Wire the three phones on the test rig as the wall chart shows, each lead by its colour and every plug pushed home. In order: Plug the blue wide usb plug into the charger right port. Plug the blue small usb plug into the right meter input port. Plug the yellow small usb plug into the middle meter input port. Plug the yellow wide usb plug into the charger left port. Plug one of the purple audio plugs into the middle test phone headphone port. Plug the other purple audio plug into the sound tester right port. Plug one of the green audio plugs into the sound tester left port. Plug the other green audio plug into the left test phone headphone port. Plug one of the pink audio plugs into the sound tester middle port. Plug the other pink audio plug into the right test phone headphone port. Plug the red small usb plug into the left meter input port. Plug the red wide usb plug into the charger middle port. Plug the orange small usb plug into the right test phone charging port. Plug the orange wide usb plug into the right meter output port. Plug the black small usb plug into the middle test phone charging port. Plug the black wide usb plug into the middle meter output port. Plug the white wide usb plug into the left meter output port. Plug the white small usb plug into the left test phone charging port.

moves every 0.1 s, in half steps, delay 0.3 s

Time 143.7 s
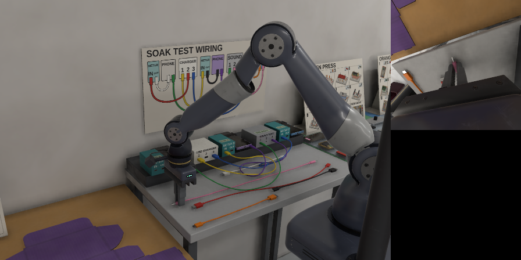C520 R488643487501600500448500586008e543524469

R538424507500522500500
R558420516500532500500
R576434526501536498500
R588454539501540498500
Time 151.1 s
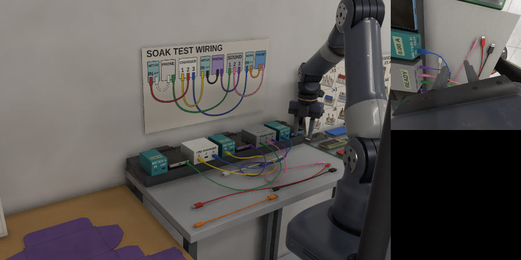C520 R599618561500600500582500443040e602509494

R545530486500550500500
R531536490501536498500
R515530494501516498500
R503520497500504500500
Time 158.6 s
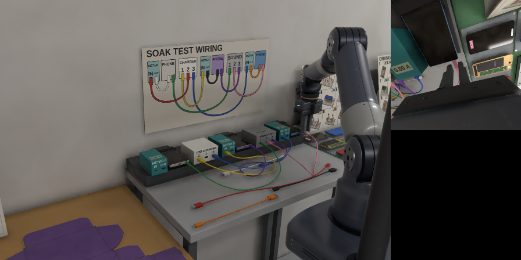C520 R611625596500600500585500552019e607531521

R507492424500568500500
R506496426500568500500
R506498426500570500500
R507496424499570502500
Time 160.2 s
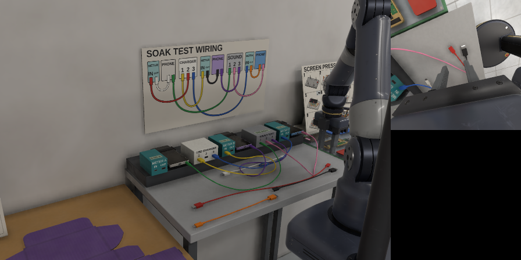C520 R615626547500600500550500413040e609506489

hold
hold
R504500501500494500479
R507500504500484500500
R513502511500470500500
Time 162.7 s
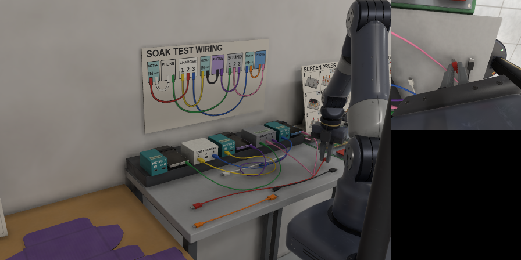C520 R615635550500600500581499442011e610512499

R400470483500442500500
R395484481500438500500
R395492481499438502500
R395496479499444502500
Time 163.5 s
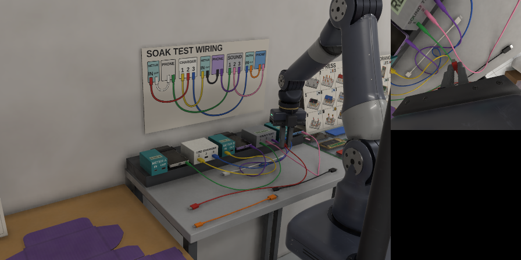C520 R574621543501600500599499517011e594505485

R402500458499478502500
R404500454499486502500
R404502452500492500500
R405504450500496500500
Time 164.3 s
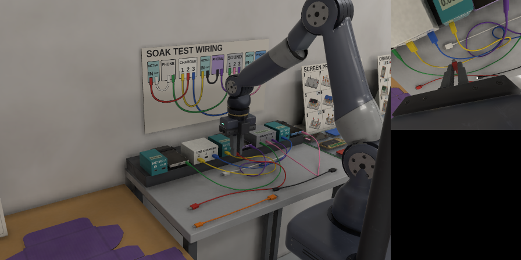C520 R530621526501600500588499547011e576507480

R408502449499496502500
R406502448
R408502449499496502500
R409502452499496502500
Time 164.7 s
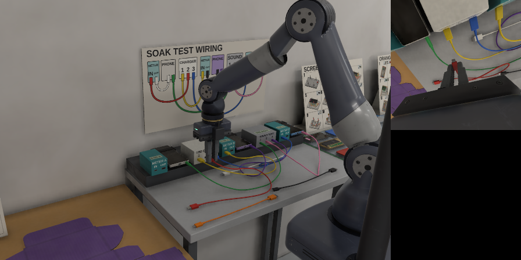C520 R509622514501600500587499550011e566511477

R408502454500496500500
R420508468
R434514488499498502500
R452520511
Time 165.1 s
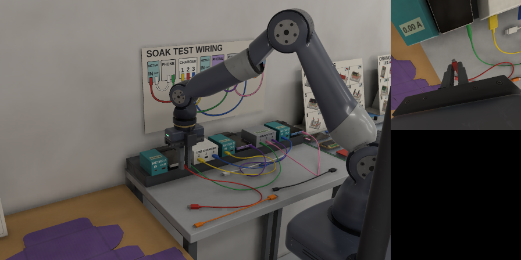C520 R488622504501600501585499552011e554517474

R466524524
R480520527
R488514521
R495506513
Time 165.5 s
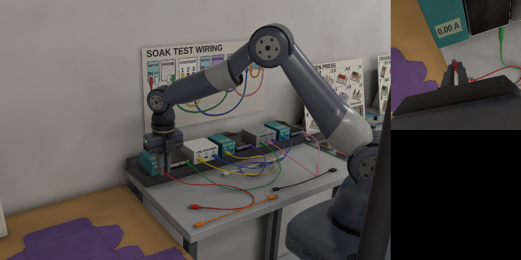C520 R474626503501600500584499554011e544526474

R500502506
hold
hold
hold
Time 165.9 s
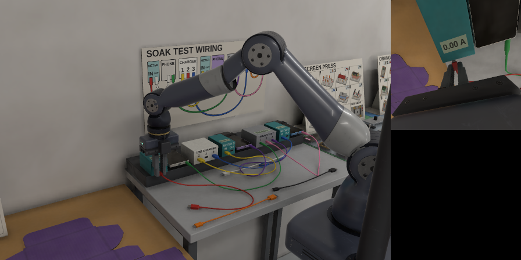C520 R472629507500600500584500554011e540530477

hold
hold
hold
R504496501
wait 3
R499500504
R495500509
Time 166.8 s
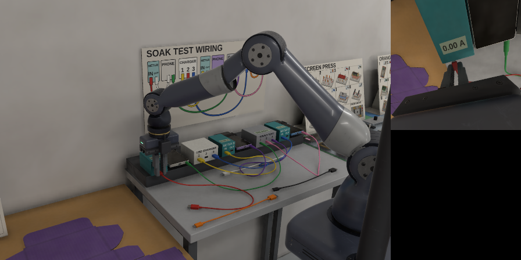C520 R472629507500600500584500554011e540530478

R493498514
R493498514500498500500
R490496516
R492496516
R493498514
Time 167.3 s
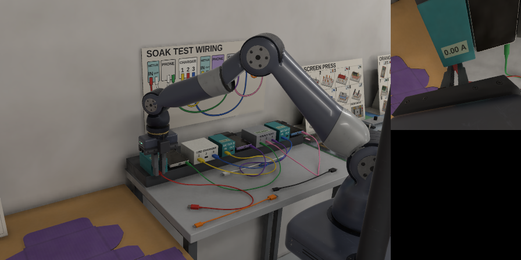C520 R471629509501600500584499554011e539532479

hold
R497498508
R498498506
R501498503
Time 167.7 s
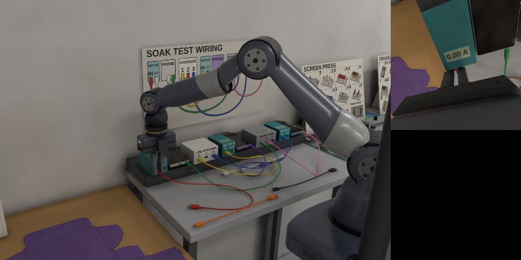C520 R470629510502600499584499554011e538534480

R502498501
hold
hold
R502498501500500500515
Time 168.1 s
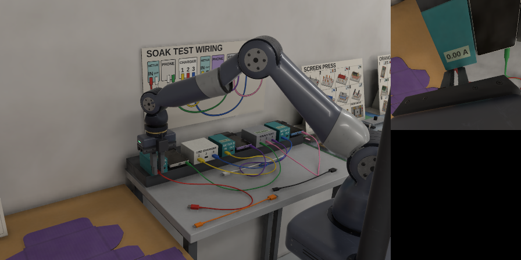C520 R470629510501600500584500554011e538533479

R502498501500500500505
hold
hold
R503490497
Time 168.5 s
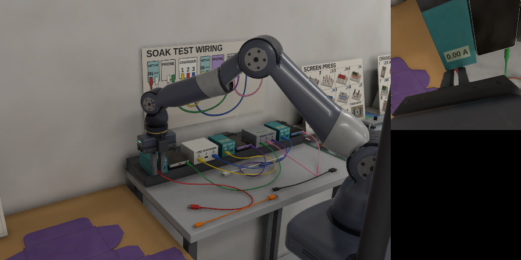C520 R470629510501600500584500554017e539533479

R505478498
R513462487500494500524
R526446473500484500500
R547448450501466503500
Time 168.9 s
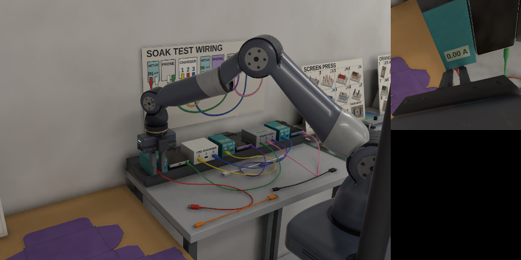C520 R470628510501600500584499554016e539533479

R569468429500444500500
R582488416500432500500
R585498413500428500500
R575510422500438500500
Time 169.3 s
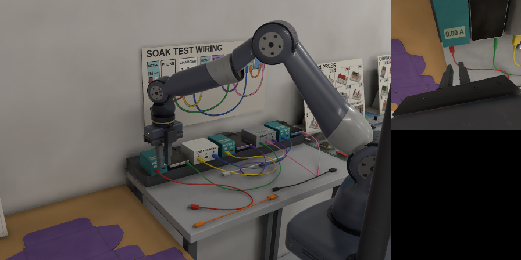C520 R477619502500600500572500569017e546524474

R558528442500452500500
R538536464498470499500
R516532484499488497500
R506522496
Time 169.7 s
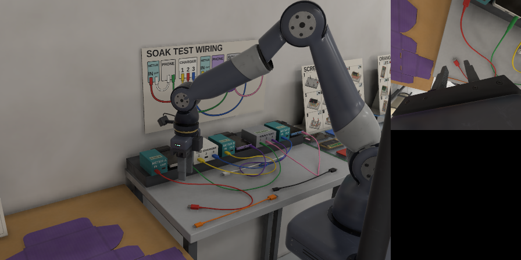C520 R493620484500600501531499595040e558512465

R502512501500500500500
hold
hold
hold
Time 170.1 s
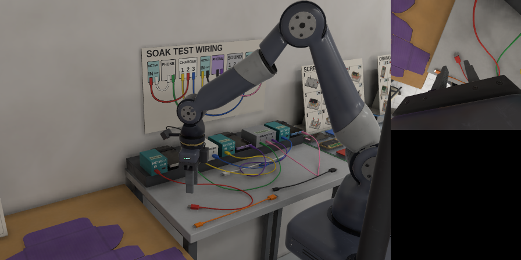C520 R496626481501600500521500598040e557512463

R510502501500494500482
R518510502500488500500
R518528502499488502500
R515546501500490500500
R508550501
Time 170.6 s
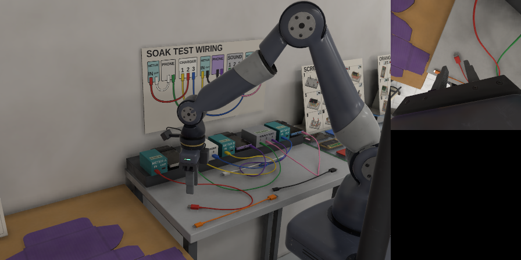C520 R497627481501600500519500598036e557512464

R504546499
R502538501
R502530501
R502520501
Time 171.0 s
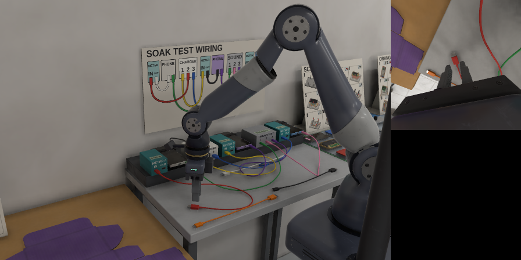C520 R500636481501600500512500599022e554515465

R502508501499500502478
R503502499
hold
hold
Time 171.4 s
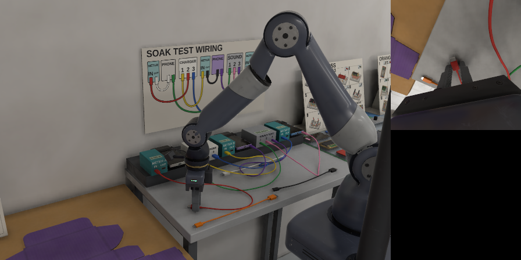C520 R500643481501600500512500599022e550518466

R502498501
R501488503500502500500
R502470507500504500500
R504444514500510500500
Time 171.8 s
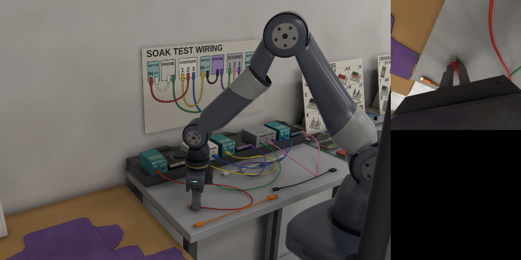C520 R500643481500600500512500599015e550518466

R502424524500520500500
R503420541500536500500
R504426556500552500500
R507450566500564500500
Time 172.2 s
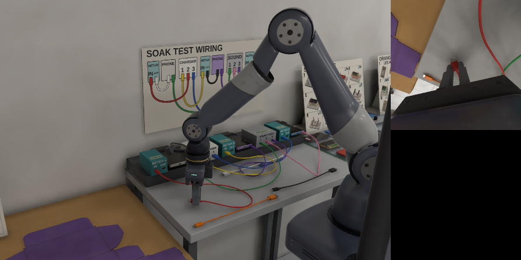C520 R500637483500600500516500599015e554515466

R513476572500568500500
R527492581500564500500
R542500586500554500500
R559504586500538500500
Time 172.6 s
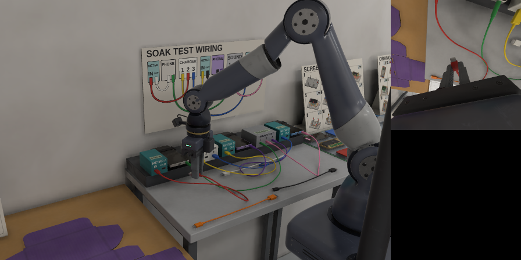C520 R501622494500600500551500586015e561511468

R566508580500520500500
R552514569503510499500
R530520561503506499500
R507524553
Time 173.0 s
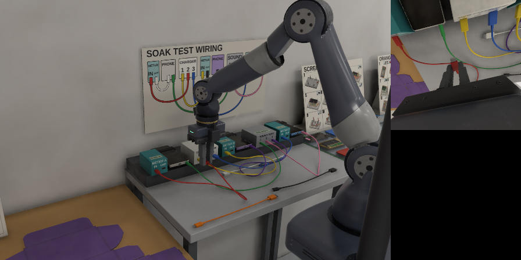C520 R509621512500600499581500559015e565511476

R492524542
R486520529
R488514521
R494508513
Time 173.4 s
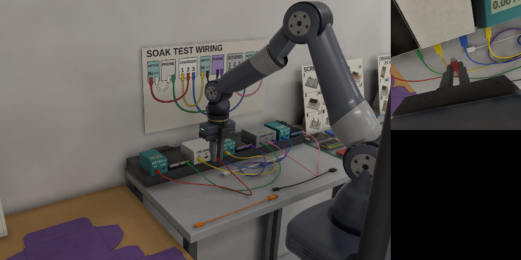C520 R516626526500600500584500554015e566514484

hold
hold
hold
hold
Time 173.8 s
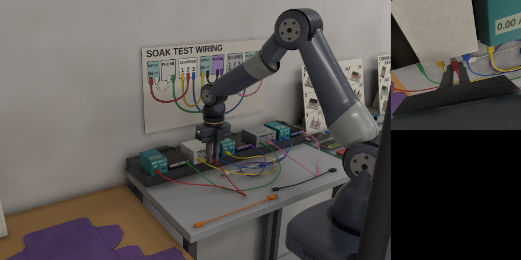C520 R514629531500600500584500554015e562517488

R498498506
R494498513
R490498516
R490498516
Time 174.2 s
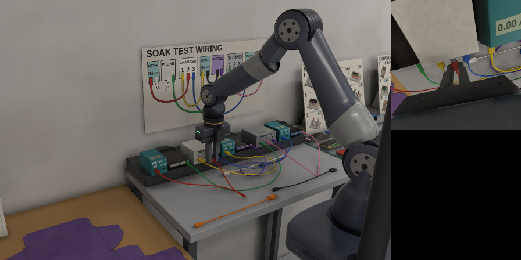C520 R513629531500600500584500554015e562517488

R490498516
R490498518
hold
hold
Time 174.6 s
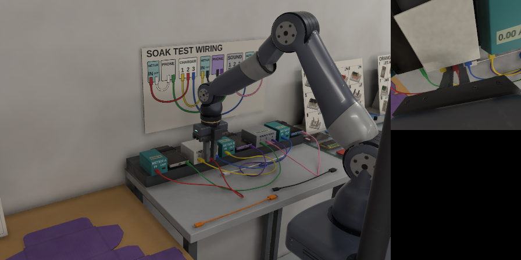C520 R512629534501600499584500554015e561519490

R497498508
R499500504
R501500503
R503500499
hold
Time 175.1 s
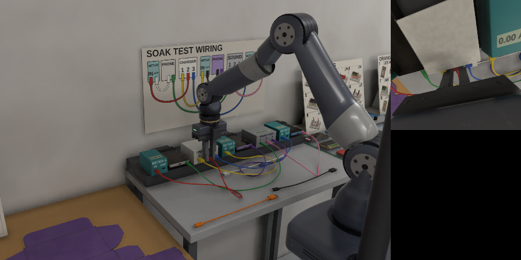C520 R511629535501600499584500554015e560520490

hold
hold
R503498499500502500515
R503498499500502500505
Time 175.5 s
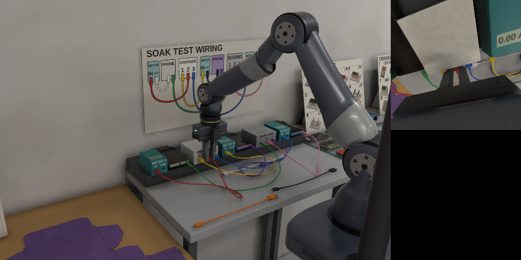C520 R511629535500600500584500554015e561519490

hold
hold
hold
R503486499
R504472495500498500520
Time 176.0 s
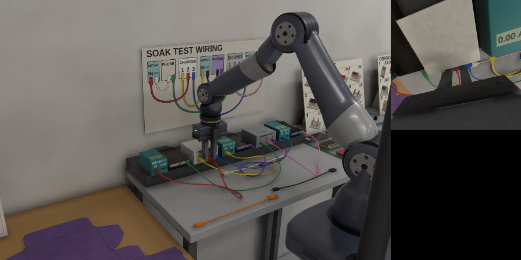C520 R511629535500600500584500554020e561519490

R501454477500488500500
R499444455500476500500
R493460422500456500500
R487484396500438500500
